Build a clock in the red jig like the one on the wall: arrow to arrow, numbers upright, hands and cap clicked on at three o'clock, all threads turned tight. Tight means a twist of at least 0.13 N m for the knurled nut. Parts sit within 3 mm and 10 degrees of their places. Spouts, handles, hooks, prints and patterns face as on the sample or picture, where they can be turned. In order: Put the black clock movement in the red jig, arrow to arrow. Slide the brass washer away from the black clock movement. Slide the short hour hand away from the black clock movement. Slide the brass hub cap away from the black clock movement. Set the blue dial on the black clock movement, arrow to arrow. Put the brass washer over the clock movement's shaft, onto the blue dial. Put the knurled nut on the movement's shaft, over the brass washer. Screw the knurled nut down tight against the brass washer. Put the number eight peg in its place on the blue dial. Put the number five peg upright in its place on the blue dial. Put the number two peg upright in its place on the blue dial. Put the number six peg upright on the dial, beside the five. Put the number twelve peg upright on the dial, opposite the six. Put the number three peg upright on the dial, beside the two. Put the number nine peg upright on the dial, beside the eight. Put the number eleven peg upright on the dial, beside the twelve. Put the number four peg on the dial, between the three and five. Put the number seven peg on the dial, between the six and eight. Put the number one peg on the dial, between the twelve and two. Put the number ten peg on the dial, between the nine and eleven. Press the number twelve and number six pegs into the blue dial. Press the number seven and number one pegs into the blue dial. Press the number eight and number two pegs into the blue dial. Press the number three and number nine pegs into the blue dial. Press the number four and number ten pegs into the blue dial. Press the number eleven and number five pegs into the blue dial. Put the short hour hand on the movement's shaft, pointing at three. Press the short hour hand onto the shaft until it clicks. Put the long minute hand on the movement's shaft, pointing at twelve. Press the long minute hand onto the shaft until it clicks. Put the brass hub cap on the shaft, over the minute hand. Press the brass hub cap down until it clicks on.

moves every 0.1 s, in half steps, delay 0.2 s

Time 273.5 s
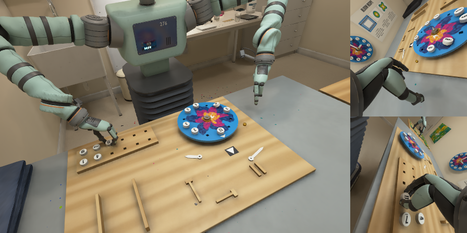C538 R430610361500600500599500489016t513525604i517554605m503554605e360521394 L565600397500600500527500596048t513502603i512420605m505463562e597518477

R544432506m501496499
R578452506e535482461
R604480509e566480430
R616494509t501510497i500493498
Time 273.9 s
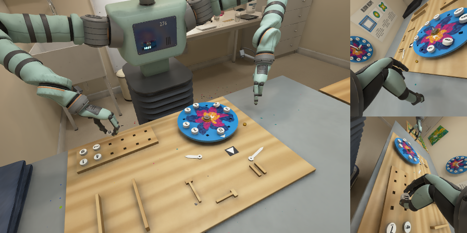C538 R437598362500600500599500489017t513524604i518554605m503554605e359518396 L565599397500600500527500596048t513502603i512420605m505463562e597518477

R620496511t501512497m500495498
R619496512t501514496i499492497
R617496513i499491497m500494498
R619498512
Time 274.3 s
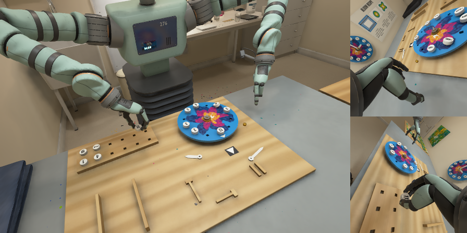C538 R466597364499600500599501489016t513525604i518553605m503554605e382513377 L565600396500600500527500596048t513502603i512420605m505463562e597518477

R619498512e616500459
R617498510
R617498510
R617498510
